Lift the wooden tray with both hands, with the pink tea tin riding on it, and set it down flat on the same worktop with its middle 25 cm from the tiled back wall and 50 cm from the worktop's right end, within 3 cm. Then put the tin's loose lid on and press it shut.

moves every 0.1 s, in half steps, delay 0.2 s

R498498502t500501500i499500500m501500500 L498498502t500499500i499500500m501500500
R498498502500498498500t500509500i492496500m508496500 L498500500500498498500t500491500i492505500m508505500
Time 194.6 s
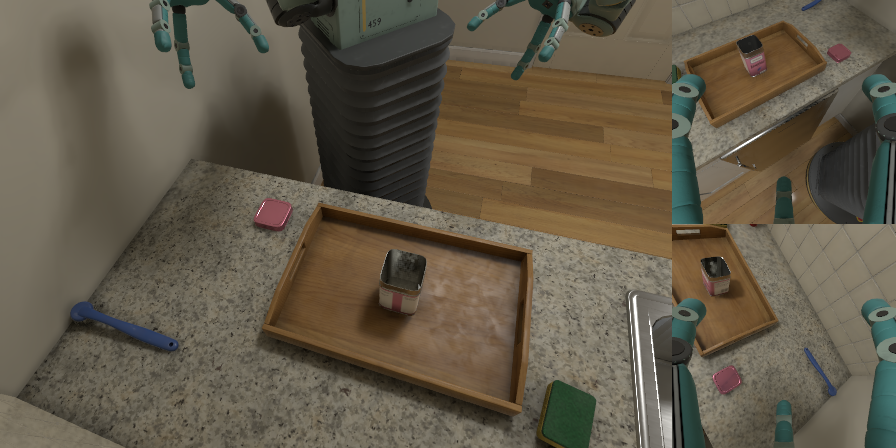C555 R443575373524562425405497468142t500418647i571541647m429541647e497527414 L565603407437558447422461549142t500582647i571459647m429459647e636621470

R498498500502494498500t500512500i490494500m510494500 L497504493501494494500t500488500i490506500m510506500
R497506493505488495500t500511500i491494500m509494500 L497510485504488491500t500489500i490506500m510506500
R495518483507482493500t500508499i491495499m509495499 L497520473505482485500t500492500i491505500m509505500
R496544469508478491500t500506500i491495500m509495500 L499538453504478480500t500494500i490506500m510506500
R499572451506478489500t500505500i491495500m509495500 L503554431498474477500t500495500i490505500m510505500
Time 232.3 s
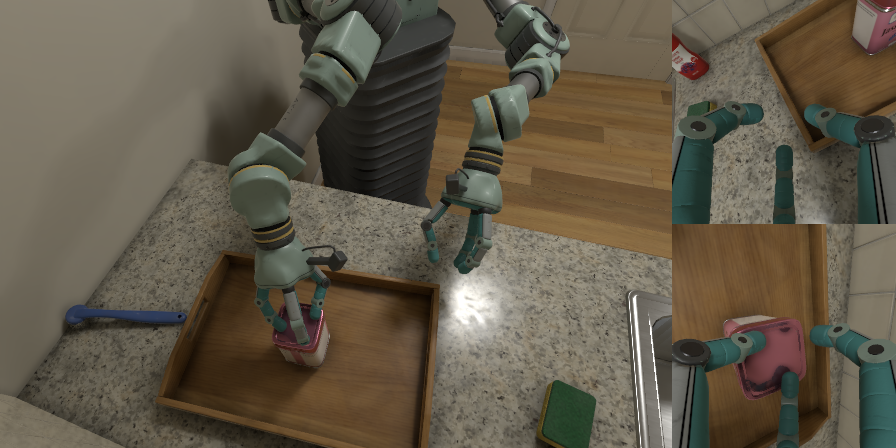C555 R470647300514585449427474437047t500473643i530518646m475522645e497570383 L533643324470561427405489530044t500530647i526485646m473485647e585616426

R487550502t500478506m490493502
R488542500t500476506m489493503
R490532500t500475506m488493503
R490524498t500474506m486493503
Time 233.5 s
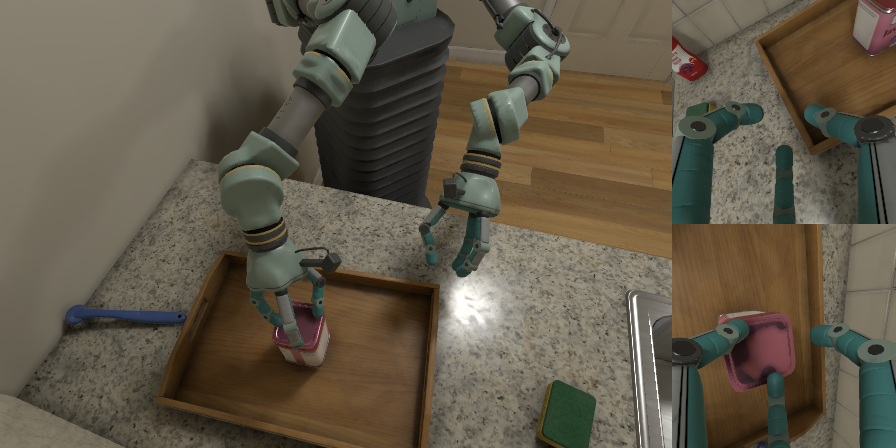C555 R468644299514586451427475436065t500453649i530518646m463511647e497568383 L532643323470562427405489530044t500530647i526485646m473485647e585616426

R500442508t500532492i473485488m537488487e498472510
R499428526t500542484i463479476m547480474e503456519
R495422546t500501501i512507504m493507503e509446528
R493436572t500486506e519442538
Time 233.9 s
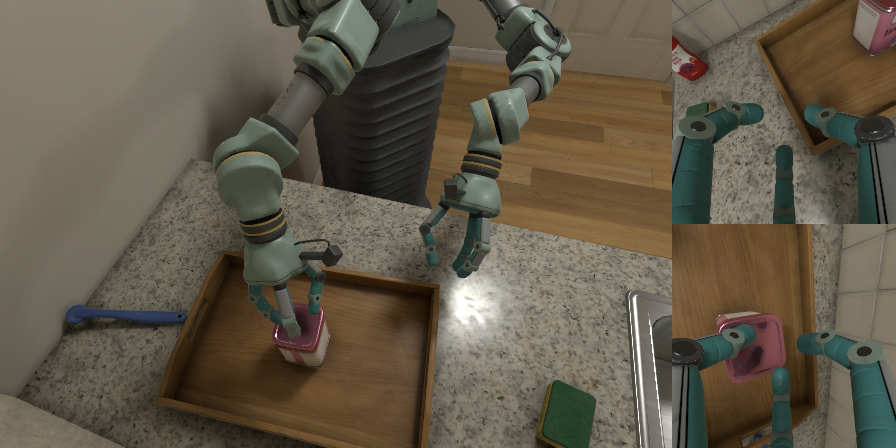C555 R468637298513586450427474436025t500471644i513507640m484507641e497565384 L532643323470562427405489530044t500530647i526485646m473485647e586616426

R489460592i524515511e522444543
R489480604t500494501e522448545
R489488604t500500499m497503500e520454543
R490490594e516464536
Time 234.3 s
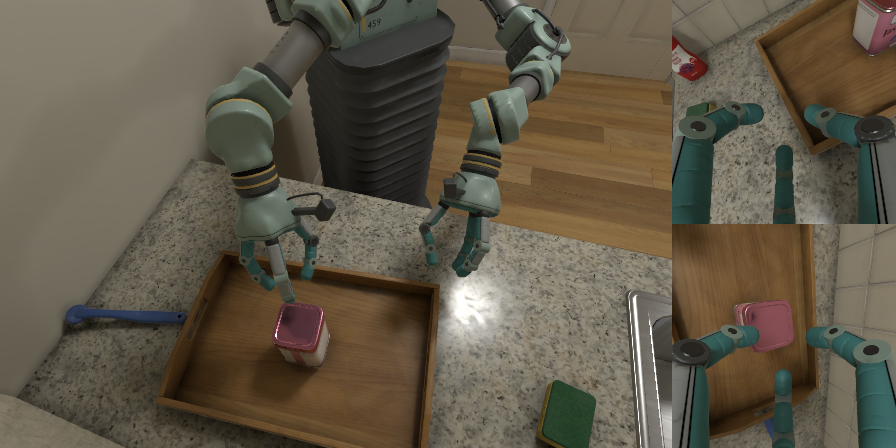C555 R467627311513585450427474437051t500465647i529516647m471516647e500553391 L532643323470562427405489530044t500530647i526485646m473485647e586616426

R491492578t500499500e513472529
R494494556
R495496538 L501498504
R498496522
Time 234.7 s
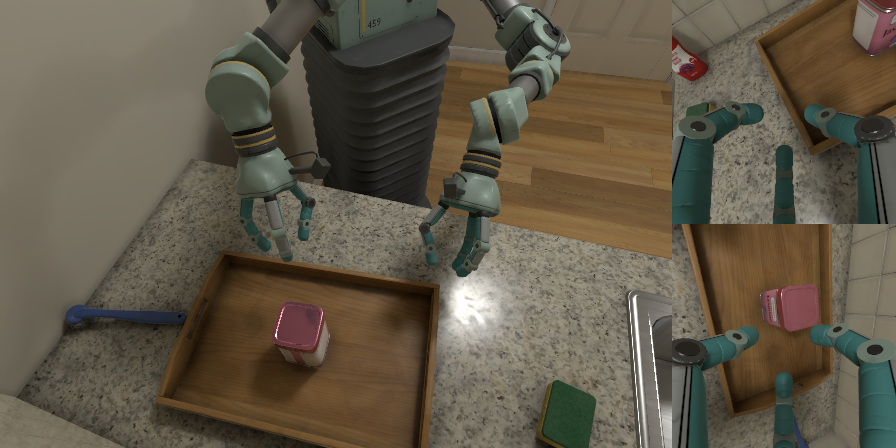C555 R465626326513585450427474437054t500465646i530517647m470518646e503545399 L532643323470562427405489530044t500530647i526485646m473485647e586616426

hold
hold
hold
hold
